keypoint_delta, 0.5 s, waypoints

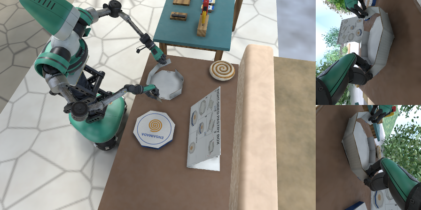R -77 1341 897, 53 79 -29, 59 -10 80, 0, tips 14 38 124, 24 52 125, 6 52 124, -10 42 56, -22 41 51. L -17 1342 1208, 60 79 7, -25 10 96, 0, tips 15 -40 124, 24 -53 126, 6 -53 124, -10 -42 56, -22 -42 51. Base. Camera 1405, -4 85 53, 100 5 0

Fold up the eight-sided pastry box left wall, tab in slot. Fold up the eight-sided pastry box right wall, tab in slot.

R525500502508506529496510535t502512496i498492497m500496498r500502499l500501499 L524500490495507468482511467t502486495i498508497m500505497r500500500l501501501 B500500500
